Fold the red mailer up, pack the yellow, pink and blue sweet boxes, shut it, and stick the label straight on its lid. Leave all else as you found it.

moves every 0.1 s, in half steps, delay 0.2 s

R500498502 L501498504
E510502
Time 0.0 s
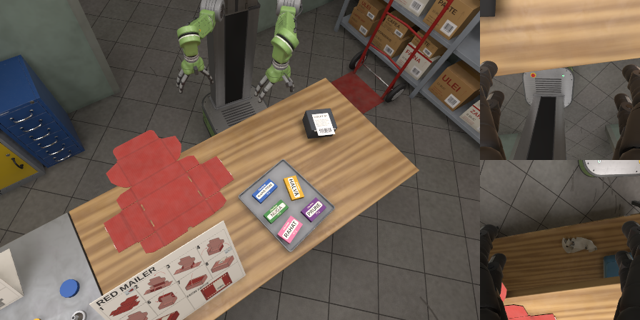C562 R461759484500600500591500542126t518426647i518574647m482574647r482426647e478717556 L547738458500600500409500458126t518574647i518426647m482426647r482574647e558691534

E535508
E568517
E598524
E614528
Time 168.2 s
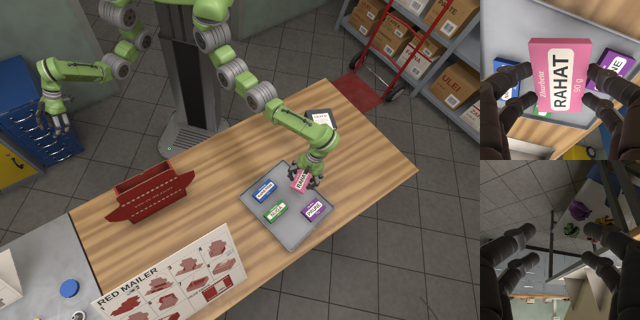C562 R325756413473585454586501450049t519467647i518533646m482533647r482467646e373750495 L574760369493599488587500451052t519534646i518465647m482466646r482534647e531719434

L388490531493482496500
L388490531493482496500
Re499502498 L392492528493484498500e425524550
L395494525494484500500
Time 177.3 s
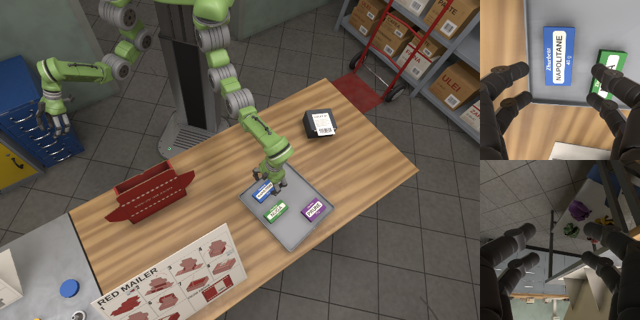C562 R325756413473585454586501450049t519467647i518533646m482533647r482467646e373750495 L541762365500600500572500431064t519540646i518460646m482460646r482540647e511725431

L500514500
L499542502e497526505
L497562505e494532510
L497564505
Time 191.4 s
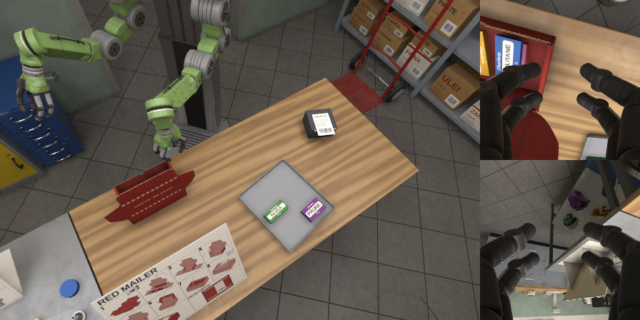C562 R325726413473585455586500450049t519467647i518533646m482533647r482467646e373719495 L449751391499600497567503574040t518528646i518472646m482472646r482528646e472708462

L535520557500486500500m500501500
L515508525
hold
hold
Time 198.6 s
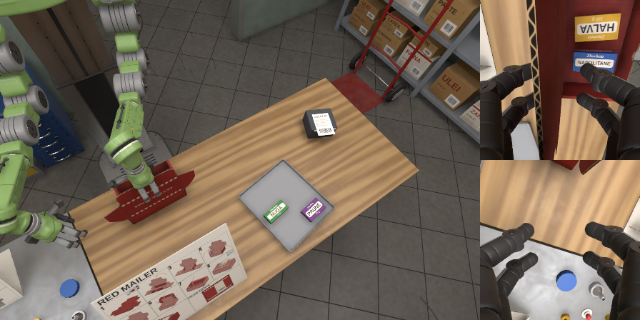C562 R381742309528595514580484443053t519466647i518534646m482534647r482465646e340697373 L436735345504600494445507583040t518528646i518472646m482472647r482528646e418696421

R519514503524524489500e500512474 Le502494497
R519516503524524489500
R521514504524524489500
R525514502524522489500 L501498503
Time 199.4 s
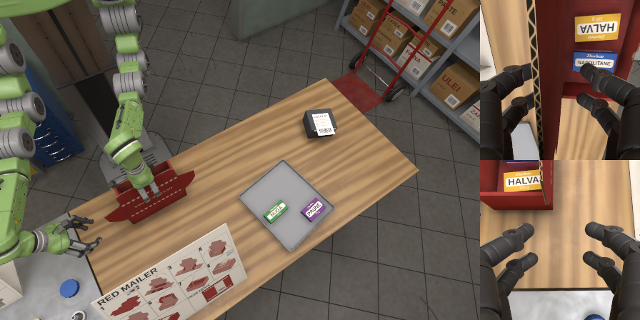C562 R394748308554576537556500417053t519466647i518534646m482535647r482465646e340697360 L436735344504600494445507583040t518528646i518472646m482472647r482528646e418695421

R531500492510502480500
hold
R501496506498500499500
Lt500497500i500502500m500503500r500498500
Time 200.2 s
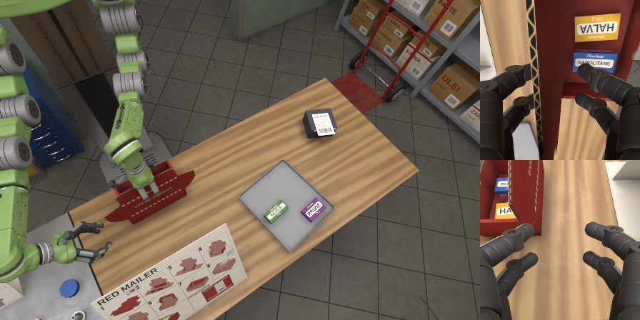C562 R401749305564564542555500417053t519466647i518534646m482535647r482465646e341696353 L436735345504600494445507583034t518525646i518475646m482476647r482525646e418695421

Lt500495500i500504500m500505500
Lt500495500i500504500m500505500r500495500
Lt500495500i500504500m500505500r500496500
Lt500495500i500504500m500505500r500496500
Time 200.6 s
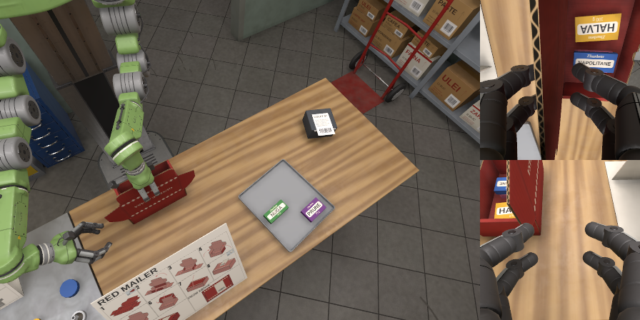C562 R401749305564564542555500417053t519466647i518534646m482535647r482465646e341696353 L436736344504600494445507583023t518519646i518480646m482481647r482520646e418695421

R500498504 Lt500495500i500504500m500505500r500495500
Lt500495500i500504500m500505500
Lt500495500i500504500m500506500r500495500
Lt500495500i500504500m500506500r500495500
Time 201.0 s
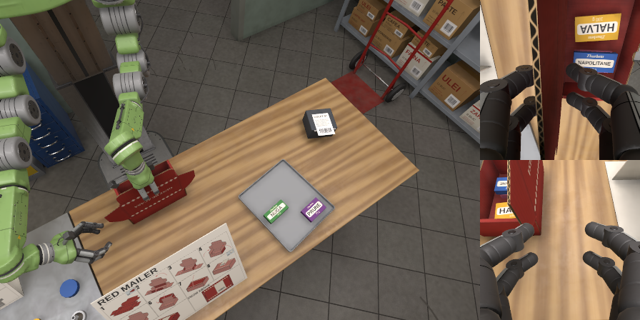C562 R401749305564564542555500417053t519466647i518534646m482535647r482465646e341696353 L436736344504600494445507583012t518513646i518484646m482487647r482515646e418695421

Lt500495500i500505500m500506499r500495500
Lt500495500i500505500m500501499r500495500
Lt500501500i500505500r500495500
Li500505500r500495500
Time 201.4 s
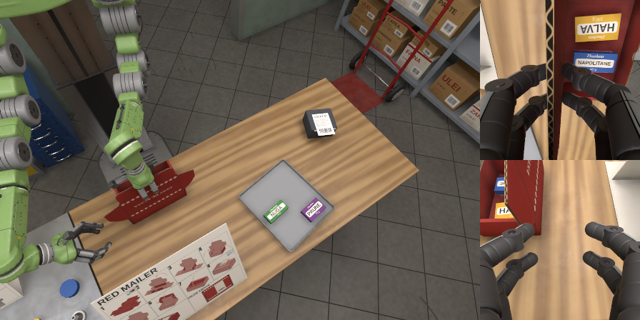C562 R401749305564564542555500417053t519466647i518534646m482535647r482465646e341696353 L436735344504600494445507583002t519508647i518489646m482491647r482509647e418695421

Lt500493497i500508497m500511496r500493497
Lt500482491i500522487m500525487r500478487
Lt500473485i500534477m500536477r500466476
Lt500473483i500536474m500538474r500464474
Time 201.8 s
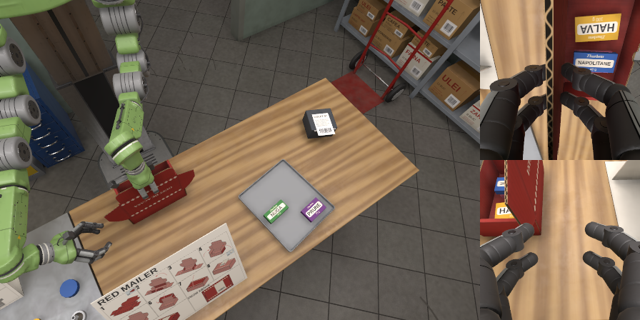C562 R401749305564564542555500417053t519466647i518534646m482535647r482465646e341696353 L436735344504600494445507583000t518507646i518492647m482492646r482507647e418695421

Lm500537474r500465475
Lr500466475
Li500535475
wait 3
R498496506
R498496511 L502496504
R498496511
hold
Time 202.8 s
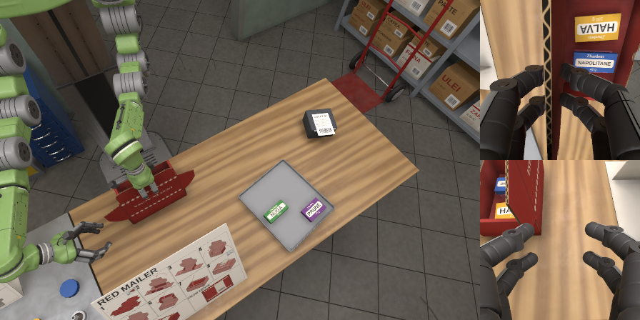C562 R400749305564564542555500417053t519466647i518534646m482535647r482465646e341696353 L436736344504600494445507583000t519505646i518493646m482493646r482505646e418695421

hold
L502504504500498500500
R507498507 L503512502500496500500
R538498527500498500500e518524512 Le503504495
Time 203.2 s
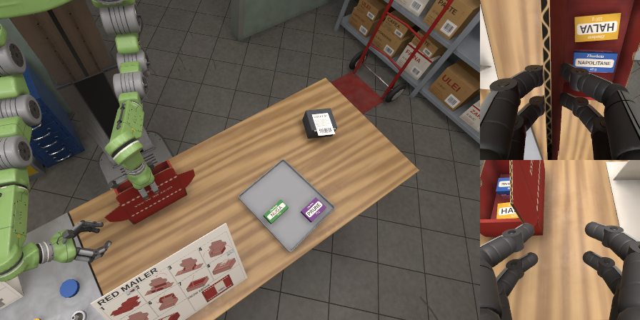C562 R400748306564564542555500417053t519466647i518534646m482535647r482465646e341696354 L436736344504600494445507583000t519505646i518493646m482493646r482505646e418695421

R564498548500496500500 L501510506501498498500r500467477
R540500564501496498500
R498498573504498493500
R490502582510500488500
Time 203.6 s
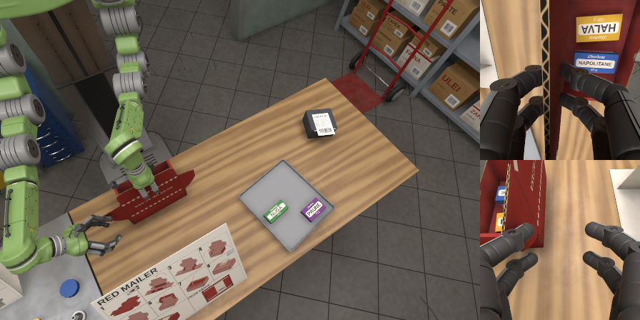C562 R409748313563564543557500418052t519466647i518534646m482535647r482465646e344700357 L436736344504600494444508582000t518505646i518493646m482493646r482505645e418696421

R507502585515500481500t500495500 L501510506
R538504574519498474500t500492501
R564504556520498472500t500492501
R580504523518500476500
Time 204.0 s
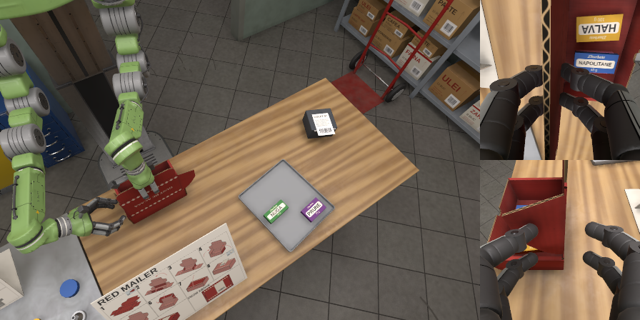C562 R409748329570553548557500418050t518468646i518534646m482535647r482465646e341706371 L436736344504600494444508582000t518505646i518493646m482492646r482505645e418696421

R580504497513500480500
R551500490508502488500
R518498497t500501500
Rt500505499i500493499m500492499r500509499
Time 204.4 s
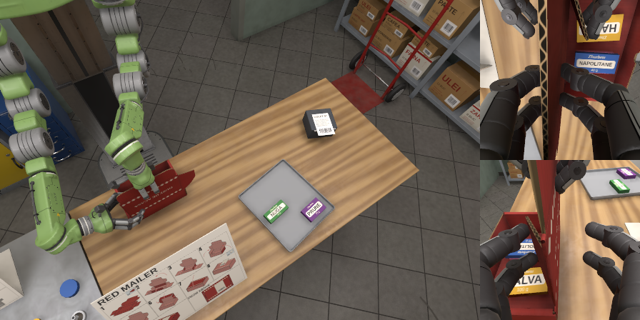C562 R425749333576535554558500418057t518461647i518534646m482535647r482465646e346710369 L436736344504600494444508582000t518505646i518493646m482492646r482505645e418696421

R492498505497500501500t500512498i500483497m500483496r500519496 Li500534476m500538473r500468478
R463496505492500509500t500518496i500475493m500475493r500526493
R433496500486500517500t500510498i500487497m500487497r500515496
R423496479486500522500t500495502i500512503m500513503r500490503
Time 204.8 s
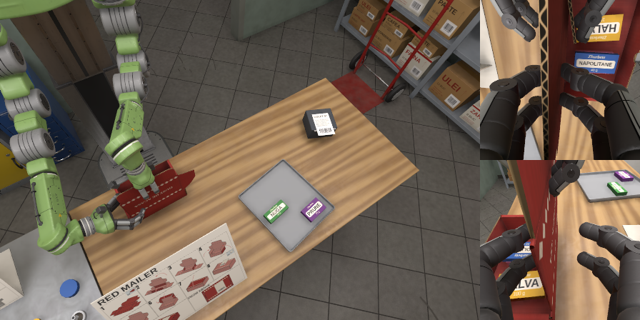C562 R424749333577536553557500418039t518469645i518524645m482524644r482473645e347710369 L436736344504600494444508582000t518505646i518493646m482493646r482505645e418696421

R428494453485500524500t500487503i500521505m500521505r500479505
R441494436484500525500t500488502i500519503m500519503r500483503
R456492431483500527500t500502501i500502501m500502501r500499501
R467484441482500529500t500509499i500487498m500488498r500513498
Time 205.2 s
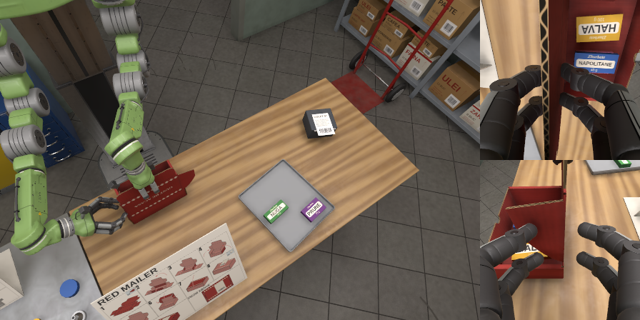C562 R409748326570553548557500418047t518467647i518530646m482530646r482469647e341707370 L436736344504600494444508582000t518505646i518493646m482493646r482505645e418696421

R474474455480500527500t500502500i500498500m500498500r500502500
R479466470480500527500t500503500i500499500m500499500r500501500 L501504506
R484462478480500527500t500501500 L500498507
R484462480479500529500 L501498506
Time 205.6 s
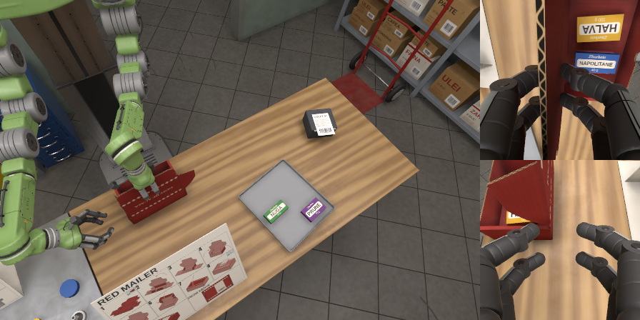C562 R401745314557572540557500418041t518470647i518527646m482527646r482473646e342699363 L436736344504600494444508582000t518505646i518493646m482493646r482505645e418696421

R486464481481500526500 Lt500479488i500527484m500530481r500475485
R490476489489500517500 Lt500493497i500510496m500511495r500491496
Lt500501500i500499500m500499500r500501500
L500498504t500501500m500499500
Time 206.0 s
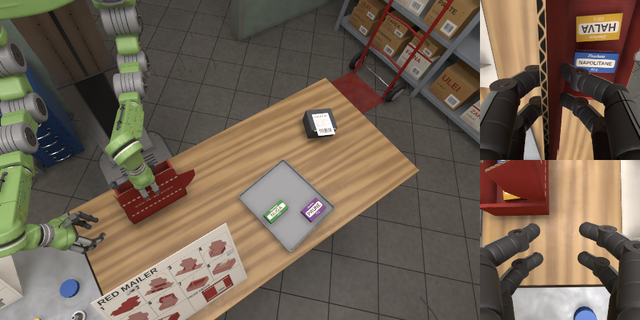C562 R397738308542586529557500418040t518472646i518528646m482528646r482472647e344692363 L437736344504600494443507582000t518505646i518493646m482493646r482505646e418695421

Lt500502500i500499500m500499500r500501500
Lt500502499i500499499m500499499r500501499
Lt500506499i500495499m500495499r500506499
Lt500512500i500488500m500488500r500513500
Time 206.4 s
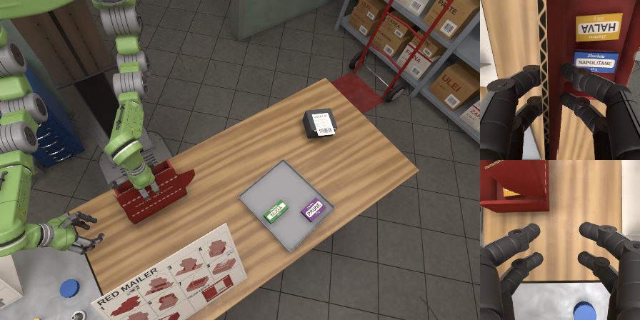C562 R397738308541587529557500418040t518472646i518528646m482528646r482472647e345691363 L436736344504600494443507582002t518508646i518490647m482490647r482508646e418695421

Lt500516501i500484501m500484501r500517501
Lt500514501i500486501m500486501r500515501
Lm500492500
hold
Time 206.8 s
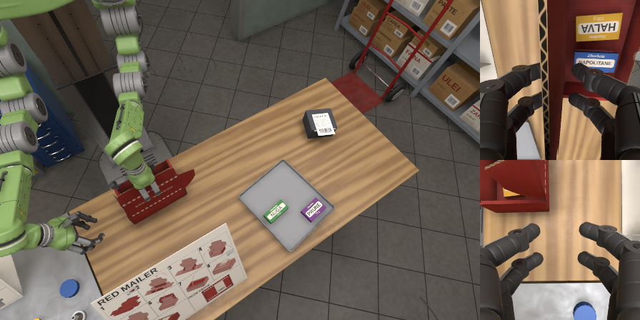C562 R397738308541587529557500418040t518472646i518528646m482528646r482472647e345691363 L436736344504600494443507582028t518522646i518478647m482478647r482521646e418695421

Lr500502500
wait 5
R500500504 L501500503
hold
R501500503
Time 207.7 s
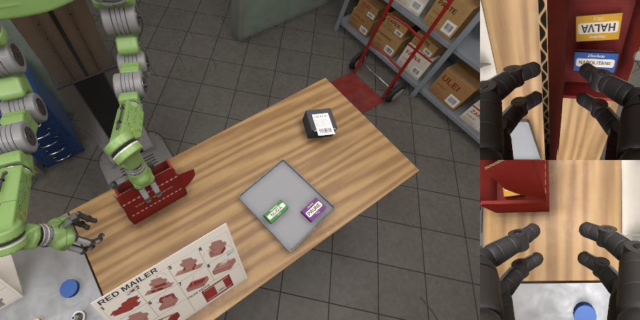C562 R397738308541587529557500418040t518472646i518528646m482528646r482472647e345691363 L436736344504600494443507582040t518528647i518472647m482472647r482528646e418695421

hold
hold
R497488515488500511500e507510519 L528486523
R493478526478500524500e514522538 L559472545
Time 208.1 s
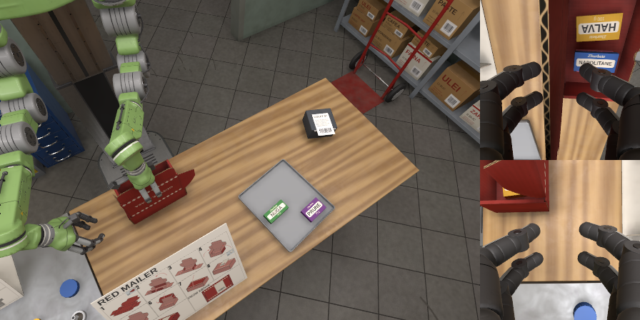C562 R397738308541587529557500418040t518472646i518528646m482528646r482472647e345691363 L436736344504600494443507582040t518528647i518472647m482472647r482528646e418695421

R493474533474502529500 L576472559
R494474532474502529500 L581480562
R493476529474500529500 L586488562
R494480527476500530500 L587496561t500503500i500498500m500497500r500503500
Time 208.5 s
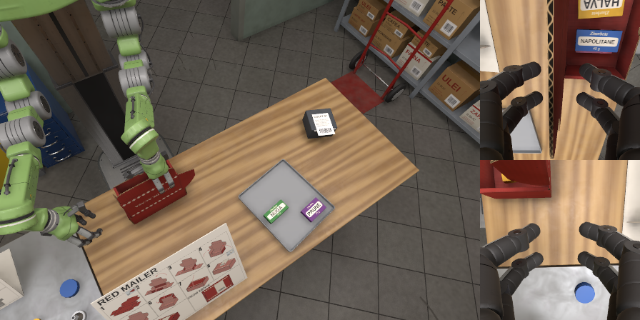C562 R395735312527595514556496417040t518472646i518528646m482528646r482472647e347694370 L449731353504600494443507582040t518528647i518472647m482472647r482528646e422694425

R508482531479502525500 L590502560t500507500i500493500m500493500r500507500
R527486536483502520500 L588506559500500500500
R556494546490500512500 L584510554499500502500
R580498554 L574516543496500507500
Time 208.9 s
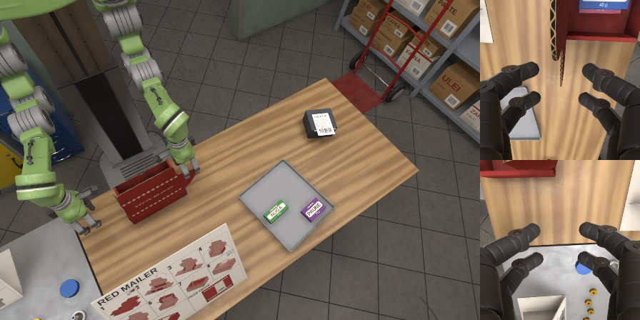C562 R396731318508600497556493418040t518472646i518528646m482528646r482472647e351695380 L468731366504600494443507582048t518532647i518468647m482468647r482532647e429695433

R591500558 L551520521490500515500t500501500
R590502563 L526522500487502525500
R588504564 L511522490483502530500
R586506562 L508522488481500530500
